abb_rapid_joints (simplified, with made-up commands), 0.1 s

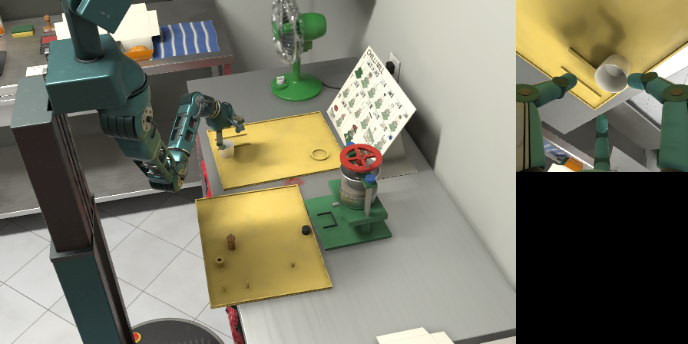R joints -63 20 97 -32 -73 -121, 361 441 94, 14 34 -93, -98 -11 -19, 73, tips 0 -45 152, 39 23 152, -39 22 152. Torso joints 733. Base. Camera 179 -1266 1356, 13 75 -64, 98 -20 -4
MoveAbsJ [-63.1,19.7,97.1,-31.7,-72.9,-121.2], v10, fine, tool0;
g_MoveTo 73.5;
Set_thumb [0.0,-45.1,152.5];
Set_index [39.3,22.7,152.2];
Set_middle [-38.7,22.3,152.2];
Set_torso [733.5];
Set_base [0.0,0.0,0.0];

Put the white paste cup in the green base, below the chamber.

MoveAbsJ [-63.1,19.3,96.1,-32.0,-71.7,-120.4], v40, fine, tool0;
g_MoveTo 73.8;
Set_thumb [0.0,-45.0,152.5];
Set_index [39.5,23.1,152.2];
Set_middle [-38.8,22.8,152.3];
